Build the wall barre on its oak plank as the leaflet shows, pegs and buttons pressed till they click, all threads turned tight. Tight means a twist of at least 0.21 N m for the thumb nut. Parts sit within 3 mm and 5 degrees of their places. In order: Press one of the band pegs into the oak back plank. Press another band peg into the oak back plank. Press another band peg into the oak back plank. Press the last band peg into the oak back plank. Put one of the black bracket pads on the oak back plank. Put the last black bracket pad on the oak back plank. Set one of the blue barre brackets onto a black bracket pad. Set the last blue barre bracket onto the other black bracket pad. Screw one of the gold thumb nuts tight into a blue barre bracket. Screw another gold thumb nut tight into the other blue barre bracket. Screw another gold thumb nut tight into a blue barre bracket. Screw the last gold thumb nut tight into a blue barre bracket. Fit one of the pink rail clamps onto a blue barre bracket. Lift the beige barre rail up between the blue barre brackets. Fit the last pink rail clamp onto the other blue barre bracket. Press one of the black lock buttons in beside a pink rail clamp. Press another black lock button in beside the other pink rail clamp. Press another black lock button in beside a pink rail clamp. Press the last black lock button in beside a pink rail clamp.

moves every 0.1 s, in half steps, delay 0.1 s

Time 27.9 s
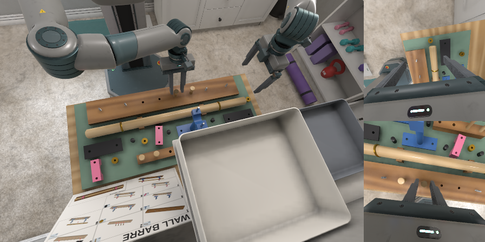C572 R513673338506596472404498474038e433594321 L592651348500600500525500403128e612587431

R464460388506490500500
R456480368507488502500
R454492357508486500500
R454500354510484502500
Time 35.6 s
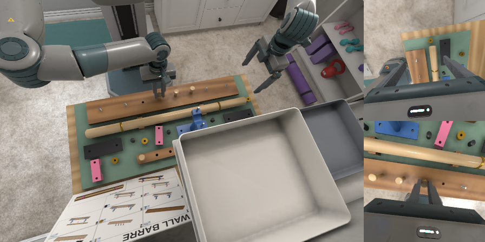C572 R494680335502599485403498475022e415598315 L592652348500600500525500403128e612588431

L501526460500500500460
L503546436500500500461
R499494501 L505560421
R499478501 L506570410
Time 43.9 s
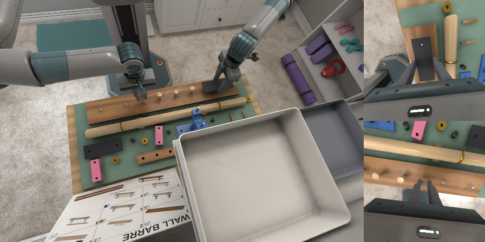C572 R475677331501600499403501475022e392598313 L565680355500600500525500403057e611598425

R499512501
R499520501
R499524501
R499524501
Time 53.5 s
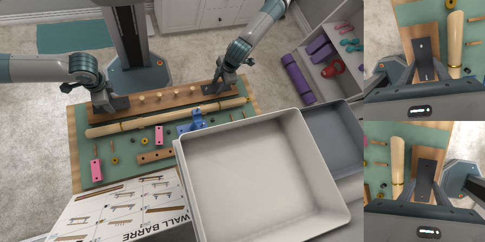C572 R442681322500600500475500597056e358601318 L566688354501600500525499403057e611601424

R497512500
R497512503
R499512501499500501500
R499510501
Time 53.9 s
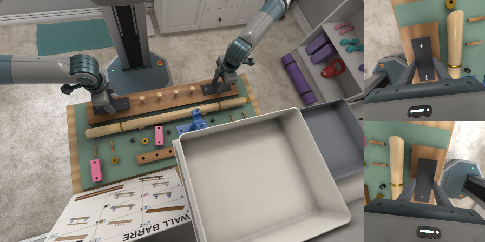C572 R442683322500600500475500597056e358602318 L566688354501600500525499403057e611601424

hold
hold
hold
hold
R499512501
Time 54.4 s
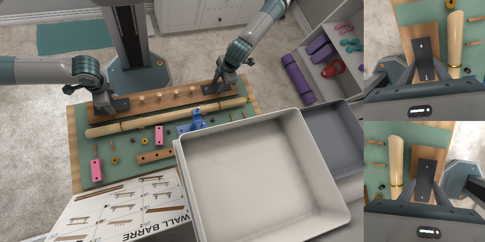C572 R442684322499600500475500597056e359603318 L566688354501600500525499403057e611601424

R499524501
R499528501
R499522501
hold
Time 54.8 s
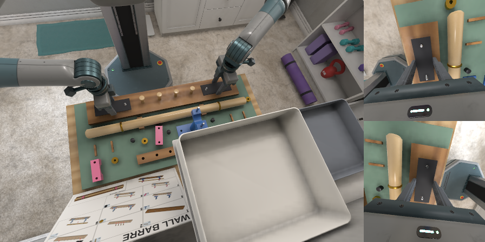C572 R442687322499600500475500597056e359605318 L566688354500600500525499403057e611601424

hold
hold
R497500503
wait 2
R499498501500500500512 L499498501500500500512
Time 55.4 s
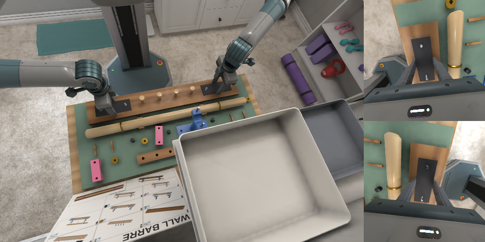C572 R442688322499600500475500597056e359606318 L566688354500600500525499403057e611601424

hold
hold
hold
R499492501 L499490501
R499480501 L499476501
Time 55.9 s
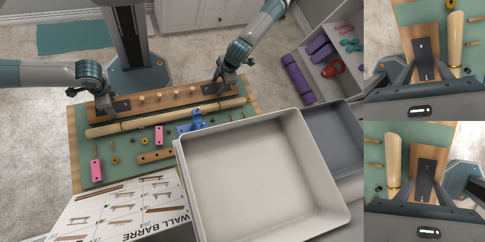C572 R442688322499600500475500597068e359606318 L566688354500600500525500403069e611601424

R499464501 L499462501
R499452501e497470497 L499452501
R508444500500496500500e507462493 L497450503501506499500
R526438498500486500500 L496454501502516496500
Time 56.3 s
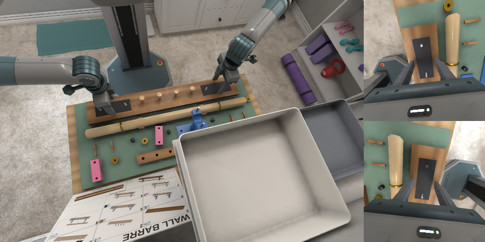C572 R442682322499600500475500597068e359602318 L566682354500600499525499403069e611599425

R548436496500474500500 L496460501502528496500
R568434494500462500500 L494466500502538493500
R584434493500456500500 L496472498502546493500
R594434492500450500500 L496476498500550492500
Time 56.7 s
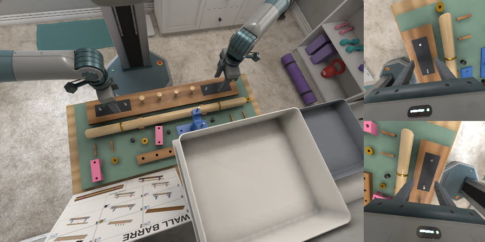C572 R451672321499600500459500591068e367596315 L565676354503600500508500400069e611597424

R601434490501448499500 L494480500500552492500
R606434491501446499500 L494480500499552490500
R609434491500446500500 L493482498497552491500
R612436491499446499500 L492482497497554491500e498486489
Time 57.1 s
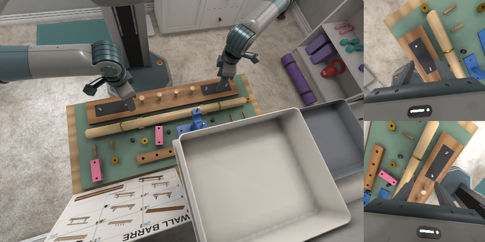C572 R467663319499600500435499576068e383590313 L565674354508600498480500402069e610596423

R612436491499446499500e612464499 L492484497497554491500
R614438489499446499500e612462505 L492484497497554491500
R612440488499446499500 L492484497497552491500
R614442489499446499500 L492486497496554493500
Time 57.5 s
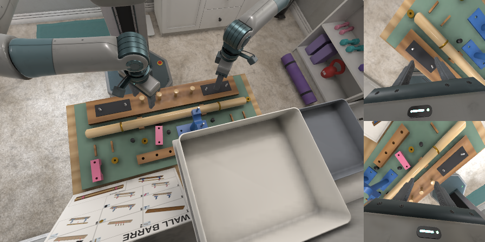C572 R485653318499600500416500555068e400584313 L564672353511599494453500412069e610594422

R614444489500446500500 L492484497495554491500
R612446488500446500500 L490484495493554493500
R611450487500446500500 L490486495493552493500
R608454486500446497500 L490486495495552494500
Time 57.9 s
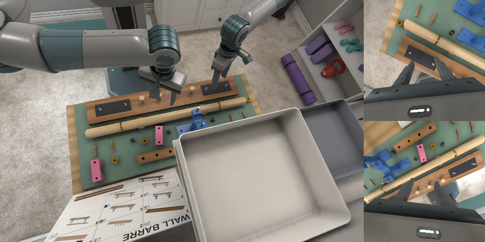C572 R502645316499600500404499529068e418580317 L563670352513598488430500429069e611594423

R607462485500446497500 L489486497493552496500
R604472482499446499500 L489486497493554496500
R598484479499448499500 L489486497493552496500
R591496477499450499500 L489488497493552496500
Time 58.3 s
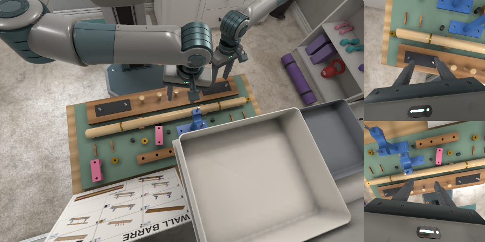C572 R519640313499600501400499500068e435579323 L562668352511598481413500451069e612593426

R580510474499454499500 L492488497493546496500
R566522474497460497500 L492488497493538498500
R547524477497472497500 L492490497496528498500
R527516485
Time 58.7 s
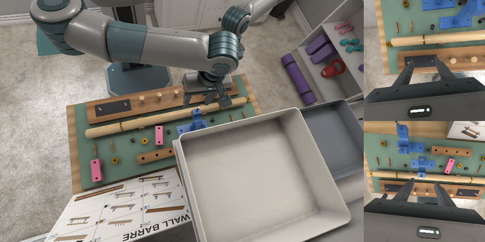C572 R531643310500600501402500478068e448581330 L561667351507597476404500471069e612593430

R510506493499492499500 L494496500499508499500
hold
hold
hold
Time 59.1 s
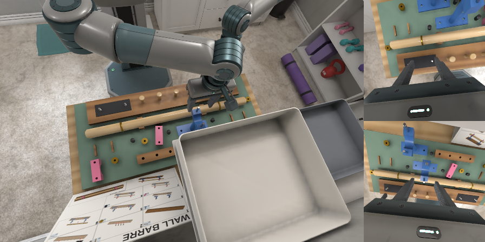C572 R532644308500600500403500475068e450581331 L560666351507597475403500475069e612593430

hold
R497498503500500500477
hold
hold
hold
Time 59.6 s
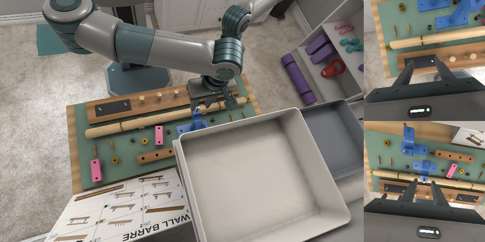C572 R532644309500600500403500475045e450581331 L560666351507597475403500475069e612593430

R499512501
R499536501
R499562501
R499582501
R499584501
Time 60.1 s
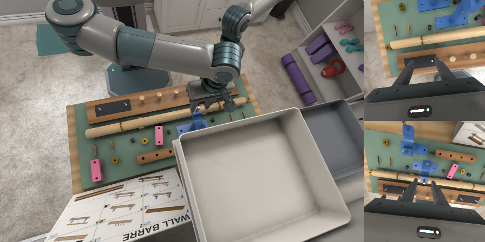C572 R533650308500600500403500475045e450586331 L560666351507597475403500475069e612593430

R497576503
R497554503
R497532503
hold
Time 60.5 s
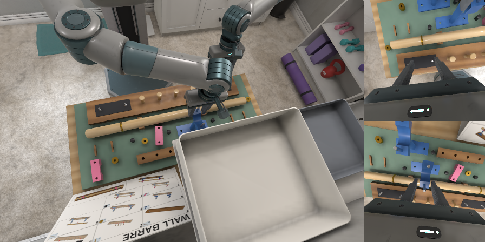C572 R533661308500600501403500475045e450592330 L560666351507597475403500475069e612593430

hold
hold
hold
R497498503500500500460
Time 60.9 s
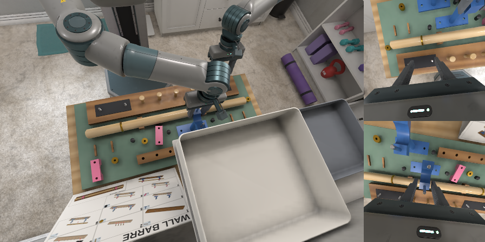C572 R533662308500600500403500475045e450592330 L560666351507597475403500475069e612593430

R496498501500500500460
R496498501500500500462
hold
R496494501
R496476501
R493454501497500500500
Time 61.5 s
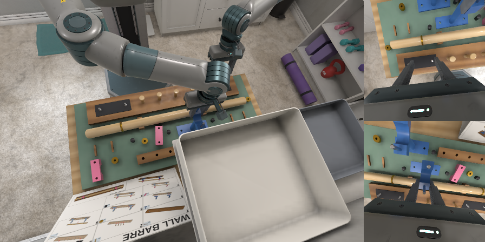C572 R533662308500600501403500475032e450592330 L560666351507597475403500475069e612593430

R467432500
R438420501493500498500
R400418501494502497500
R373426504494502497500
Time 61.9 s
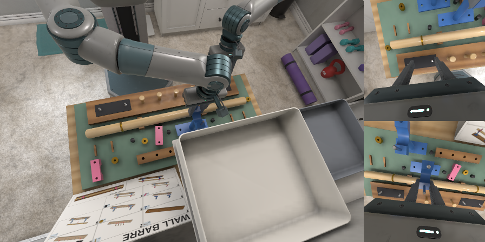C572 R528654308500600499403500475032e441586325 L561666351507597475403500475069e612593430

R357438511494502497500
R349450521
R345462528
R343470532
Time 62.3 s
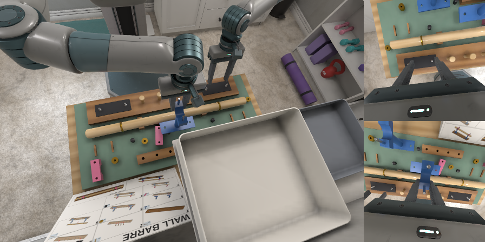C572 R507645309502600496403501476032e418580317 L560666351507597475403500475069e612593430

R342478536
R342482539
R343486540
R343490543501502501500
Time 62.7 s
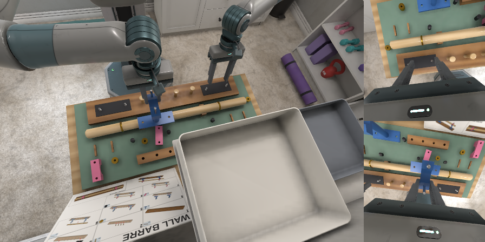C572 R484642314502600496403501476032e395579313 L560666351507597475403500475069e612593430

R346496546
R346504552503500503500e359508514
R350516556504500502500e361512521
R357526561506498503500e368518526
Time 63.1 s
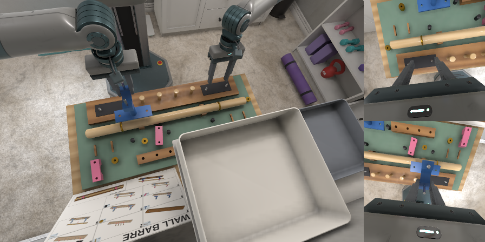C572 R460642321501600497403500476032e372580315 L560666351507597475403500475069e612593430

R379536556506498503500e392524525
R408540548506498503500e419526521
R445530532504498502500
R471516519
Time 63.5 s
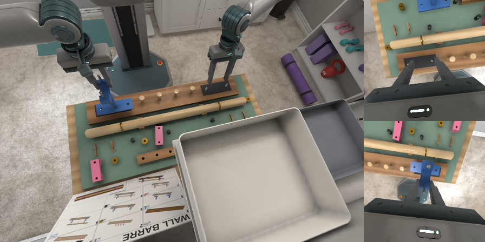C572 R442647328500600500403500475032e358583318 L560666351507597475403500475069e612593430

hold
hold
hold
hold
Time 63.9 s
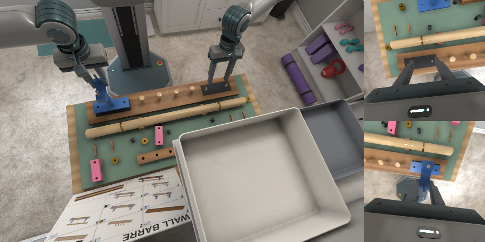C572 R440649330500600501403500475032e356584318 L560666351507597475403500475069e612593430

R497502500 L495490480500500500477
R497506500 L490480454e492488453
R497510500497500500500 L487470425e484480430
R497510500 L482464405
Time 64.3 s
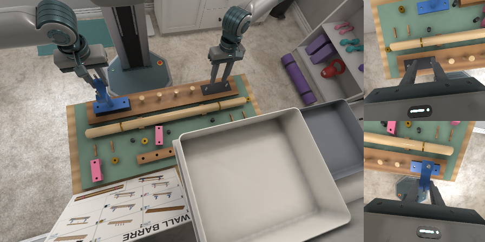C572 R440650330500600501403500475032e356584318 L560664345507597475403500475046e611592425

R499510501 L482460390
R499506501 L480454382
R499504501 L481452375
L480452371497500500500
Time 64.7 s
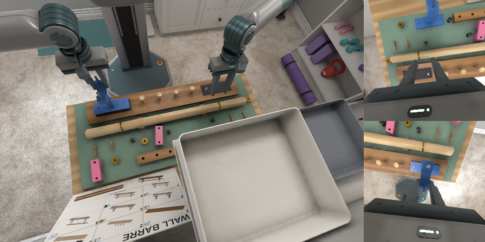C572 R440652329500600500403500475032e356586318 L557658328507597476403500475046e606589410

L481454369
L484456369e446478402
L490462375
L495466381
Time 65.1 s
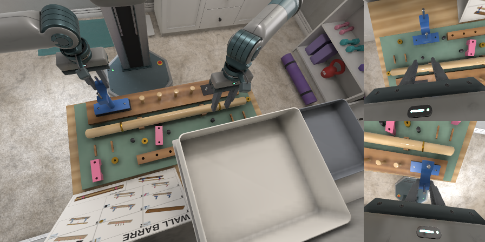C572 R440652329500600500403500475032e356586318 L555652307506597475403500475046e599586395

L502474394
L507482411
L508490441
hold
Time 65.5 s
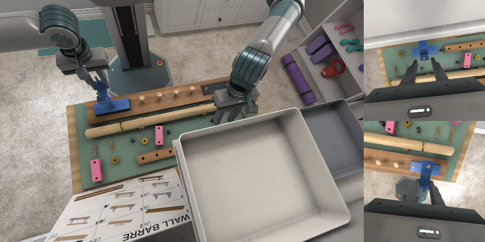C572 R440653329500600500403500475032e356586318 L556649292506597475403500475046e592585385

hold
hold
L499496501
hold
R499496501 L499500501
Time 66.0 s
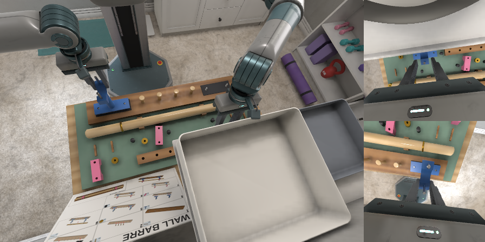C572 R440652329500600500403500475032e356586318 L556649291507596475403500475046e591585384

R499506501 L499514501
R497516503 L499532501
R497520503 L499550501
R499518501 L499560501
L499556501
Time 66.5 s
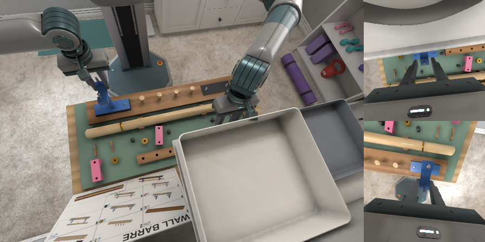C572 R440655330500600500403500475032e356588318 L556654291507596475403500475046e591588384

L500546503
L500528503
hold
hold
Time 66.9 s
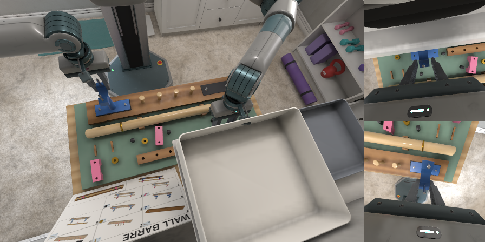C572 R440656329500600500403500475032e356588318 L556661291507596475403500475046e591591384

hold
L499498501
hold
R500500503500500500511 L499498501500500500460
L499498501500500500460
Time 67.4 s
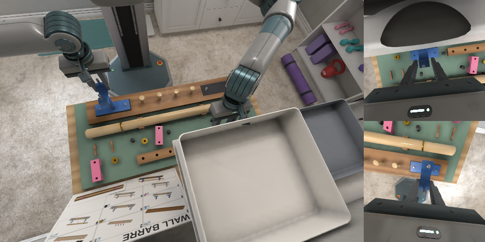C572 R440656329500600500403500475039e356588318 L557662291507596475403500475038e591591384

L499498501500500500462
hold
R497496503 L499496501
R497476503 L499482501
R499450501 L500466506
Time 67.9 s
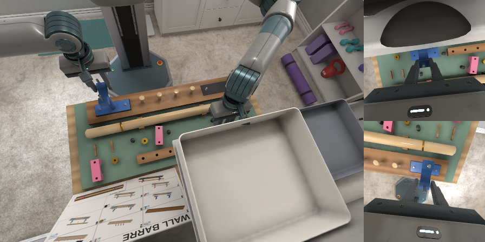C572 R440656330500600500403500475043e356588318 L557662291507597475403500475032e591591383

R499424501 L502448531
R500410503 L507434562
R498408504 L511426599
R503412503 L514426624497502500500e558468591
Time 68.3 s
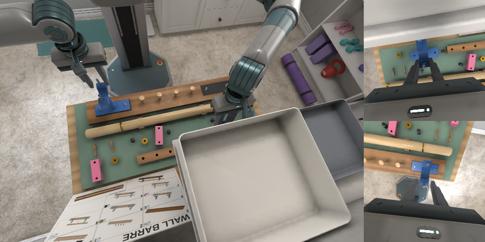C572 R440644329500600500403500475043e356581319 L557654298507597475403500475032e595587389

R522428488497510500500 L517430638e562468607
R545448469496524498500e546464490 L517440646497500500500e557476614
R575478446493538498500e573476481 L518450651e554484619
R596508429493546498500e593492476 L518460653e550494620
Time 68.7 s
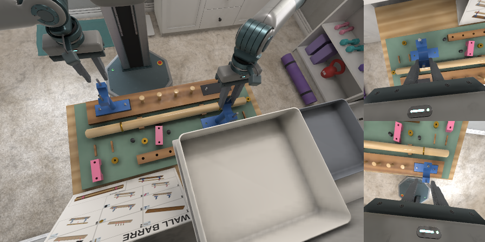C572 R446635326500600499401500484043e361575318 L560645319507596474403500475032e604583406

R602540418492550500500 L518474656e546502625
R596564412492552500500 L516488658e540508627
R583586411490554501500 L515504659e535516634
R571600409489554500500 L512518653501500501500e528522632
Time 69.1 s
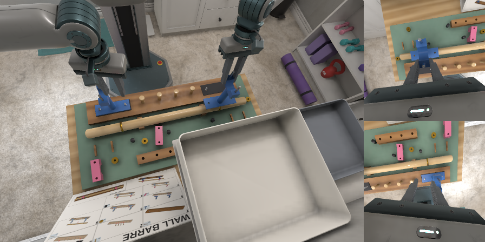C572 R461642313499600495401499511043e377577314 L563642342507596473403500475032e611584426

R561612410487554501500 L510530630e520522618
R552620413487554501500 L505534602
R549624415489554502500 L502526564
R545628419489554502500 L499514534
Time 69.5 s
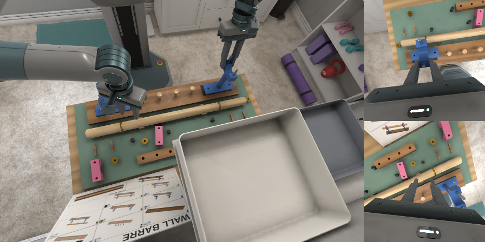C572 R470660300495599491408499539043e389587313 L564648360506596474403499475032e614587442

R542630422490554504500
R539628425490552504500
R532612437491546503500
R524592453491540503500
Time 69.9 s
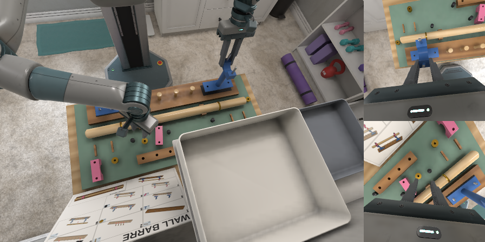C572 R477679288490599489422499563043e402598313 L564649361506597475403499475032e614587444

R514560471
hold
hold
hold
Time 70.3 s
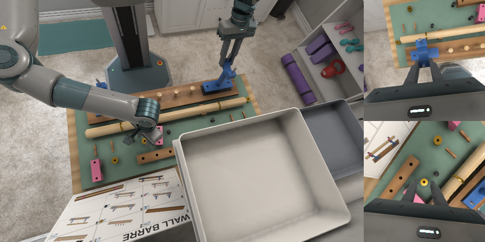C572 R480686284488598488429500571043e407603314 L564649361506597475403499475032e614587444

hold
hold
R497508503 L499500501499500499500
R498518504500502500500 L496504501
R498524504 L496506501
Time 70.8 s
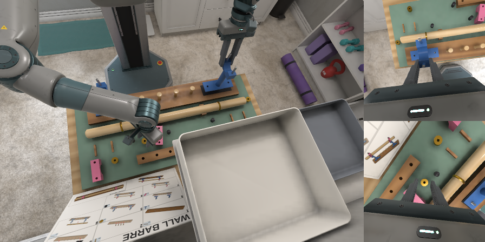C572 R480687284488598488429500571043e407604314 L564649361506596475403500475032e614588444

R498522504 L496508501
R499514501 L499508501
L497506503
L497502503
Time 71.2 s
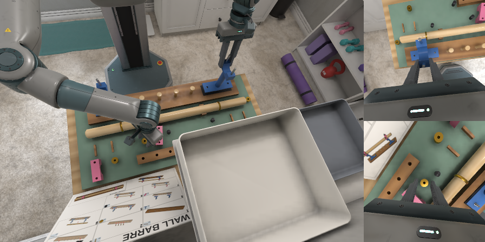C572 R480691284487598488430500572043e407605314 L564651361506596475403500475032e614588444

hold
hold
hold
L499506501
L499516501
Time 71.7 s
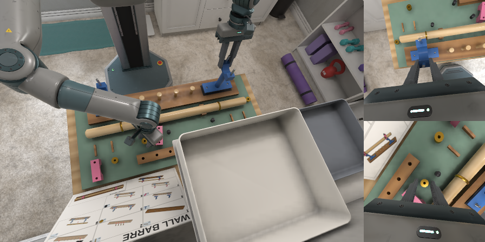C572 R480691284487598488430500572043e408606314 L564652361506596475403500475032e614588444

L499520501
L499516501
hold
hold
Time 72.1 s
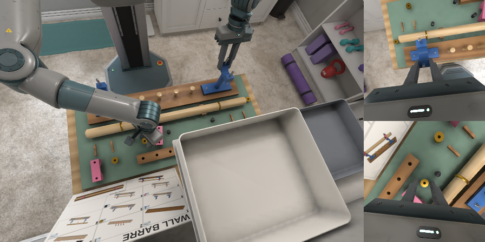C572 R480691284487598488430500572043e408606314 L564655361506596475403500475032e614590444

hold
hold
R497498503500500500460 L499498501499500499511
R497498503500500500460
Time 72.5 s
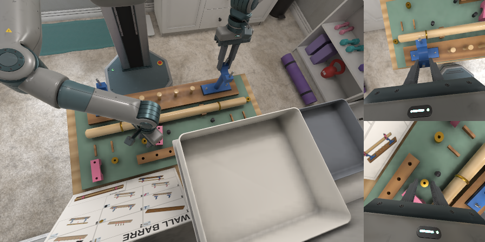C572 R480691284487598488430500572038e408605314 L564655361506596474403500475043e614590444

R497498503500500500461
L497500503
R499486501 L497486503
R499462501 L497464503
